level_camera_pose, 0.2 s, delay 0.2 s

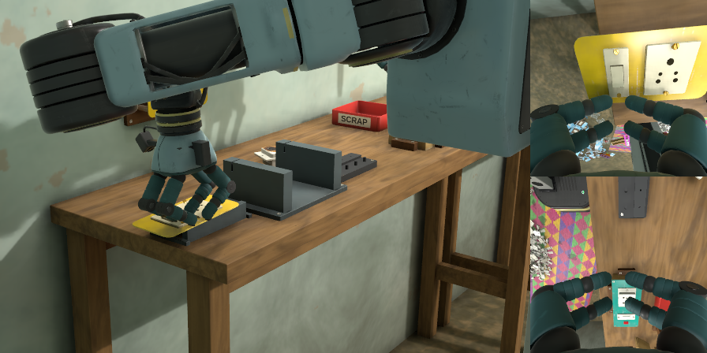R 265 291 1483, 0 100 0, -79 0 62, 14, tips 19 -15 109, 19 15 109, -19 15 109, -19 -15 110. L -99 402 1028, 10 99 -5, 69 -3 72, 13, tips 19 15 109, 19 -14 109, -19 -14 109, -19 14 109. Base. Camera 434, 0 31 95, 100 0 0
R566573621500600500421500562014t500500500i500500500m500500500r500500500 L475601507510599495569497572013t500500500i500500500m500500500r500500500 B500500500

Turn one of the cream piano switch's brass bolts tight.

R566573621500600500421500562013 L476600512512598514475490596013m500501500r500499500
